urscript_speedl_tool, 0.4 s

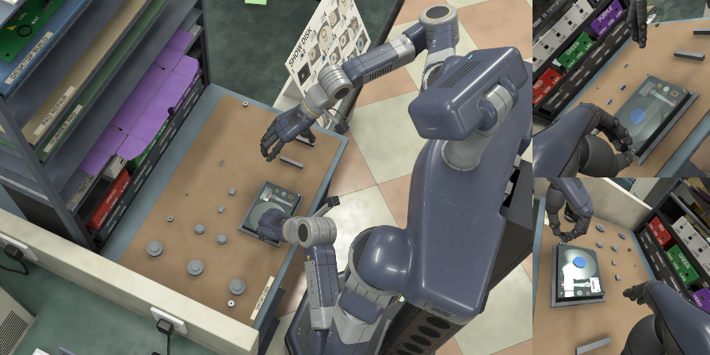R 99 1374 844, 0 100 0, -91 0 -42, 96, tips 15 -18 120, 21 110 122, 4 112 122, -12 113 119, -27 106 101. L 65 1412 615, 0 100 -1, 76 -1 -65, 6, tips 15 -36 125, 25 -56 126, 6 -56 125, -10 -41 59, -21 -41 54. Base. Camera 2359, 2 88 48, 100 -3 0

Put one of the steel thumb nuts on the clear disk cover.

speedl(in_tool([0.000, 0.000, 0.000, 0.00, 0.00, 0.00]), a=5) # right
rq_move(0) # right
set_thumb([0.000, 0.000, 0.000]) # right
set_index([0.000, 0.000, 0.000]) # right
set_middle([0.000, 0.000, 0.000]) # right
set_ring([0.000, 0.000, 0.000]) # right
set_little([0.000, 0.000, 0.000]) # right
speedl(in_tool([0.004, -0.002, 0.013, 0.05, 0.09, 0.00]), a=5) # left
rq_move(255) # left
set_thumb([0.000, 0.000, 0.000]) # left
set_index([0.000, 0.000, 0.000]) # left
set_middle([0.000, 0.000, 0.000]) # left
set_ring([0.000, 0.000, 0.000]) # left
set_little([0.000, 0.000, 0.000]) # left
set_base([0.000, 0.000, 0.000])
